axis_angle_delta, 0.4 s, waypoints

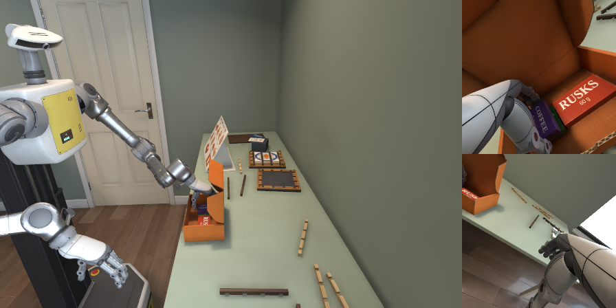R 374 -464 934, 0 0 -100, 99 -14 0, 104, tips 9 -10 133, 25 113 134, 7 113 136, -12 114 131. L 639 4 822, 0 0 -100, -100 1 0, 73, tips 11 -5 134, 25 -94 135, 6 -94 135, -12 -94 131. Base. Camera 721 -1016 1524, 4 92 -39, 100 -6 -2

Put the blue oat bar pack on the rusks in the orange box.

right position: 0.0 0.0 0.0; thumb: 0.0 0.1 0.1; middle: 0.0 0.0 0.0
left position: 0.0 -0.1 0.7; gripper: 7.6; thumb: 0.0 0.1 0.0; index: 0.0 -0.2 0.0; middle: 0.0 -0.3 0.0; ring: 0.1 -0.4 0.0
